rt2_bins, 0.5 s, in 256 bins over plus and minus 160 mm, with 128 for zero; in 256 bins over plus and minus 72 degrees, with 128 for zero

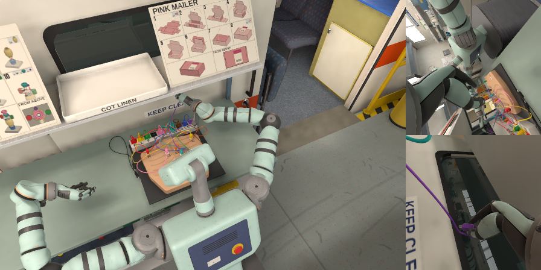R 749 -148 194, 88 1 -48, 38 59 71, 0, tips 8 32 104, 14 50 106, 6 38 53. L 432 359 198, 50 -70 -51, 82 58 0, 16, tips 13 -19 104, 13 -60 106, 5 -36 62. Base. Camera -221 177 1096, 58 -27 -76, -44 -90 -2

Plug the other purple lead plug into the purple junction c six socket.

0 115 117 102 120 160 87 255 128 128 128 128 128 128 128 128 128 128 128 128 128 128 128 204 128 128 128 128 128 128 128 128 128 128 128 128
